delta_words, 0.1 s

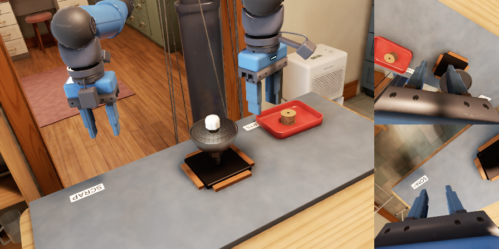R -229 386 629, 0 100 0, 100 0 3, 40. L 115 376 650, 0 100 0, -76 0 -65, 46. Base. Camera 561, -7 53 84, 99 13 0

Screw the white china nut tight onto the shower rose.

R right 0 L right 40 down 7 near 2 tipaway 0 B500500500
